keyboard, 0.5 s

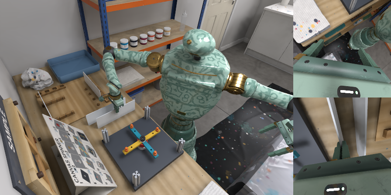R -156 847 772, -1 100 0, -62 -1 79, 4. L 568 660 436, -56 83 8, 13 -1 99, 110. Base. Camera 934, 3 68 73, 100 -4 0

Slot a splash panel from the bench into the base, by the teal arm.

R> d14 r63 s18 x4
